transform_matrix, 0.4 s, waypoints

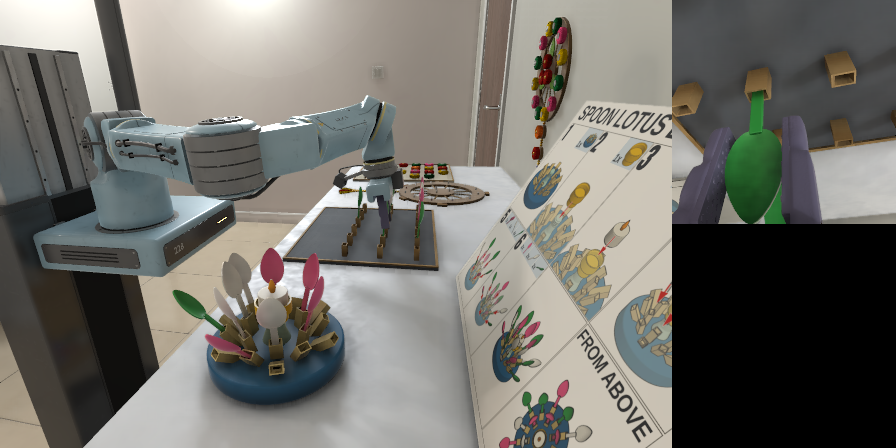R 600 72 67, 14 0 -99, 0 100 0, 31. Camera 663 -674 315, -21 92 -33, 98 21 -4
matrix: -0.990 0.000 0.140 0.600 0.000 1.000 -0.002 0.072 -0.140 -0.001 -0.990 0.067; gripper: 0.031

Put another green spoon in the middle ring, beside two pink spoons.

matrix: -0.990 0.002 0.141 0.600 0.001 1.000 -0.001 0.071 -0.141 -0.001 -0.990 0.083
